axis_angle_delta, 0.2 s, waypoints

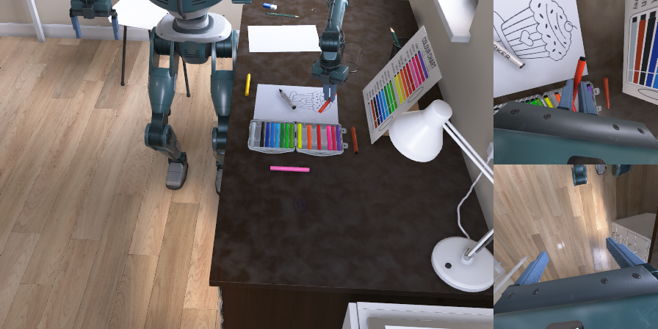R 400 -221 1064, -1 -1 -100, 0 100 -1, 110. L 383 531 846, 4 10 -99, 46 88 10, 11. Base. Camera 1853 335 1937, -72 -4 -70, -6 100 1

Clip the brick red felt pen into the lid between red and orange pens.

right position: 0.0 0.0 0.0
left position: 3.6 -3.0 -0.5; rotation: -0.14 0.05 0.99 9.6; gripper: 0.7
